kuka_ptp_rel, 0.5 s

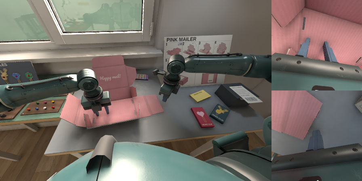R joints 97 62 -104 120 88 -82 17, 387 -259 34, 0 -1 -100, 65 -76 1, 0. L joints 83 29 -92 109 82 -87 79, 403 73 15, 1 0 -100, -2 -100 0, 39. Torso joints 279. Base. Head -15 45. Camera 105 -21 430, 69 -18 -70, -26 -97 0

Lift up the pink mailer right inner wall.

R: PTP_REL {A1 -1.97, A2 -7.36, A3 -2.84, A4 -1.10, A5 -6.19, A6 -4.31, A7 7.04}
L: PTP_REL {A1 -0.35, A2 -0.06, A3 -0.20, A4 -0.11, A5 -0.35, A6 0.25, A7 0.01}
L: GRIP(40.0)
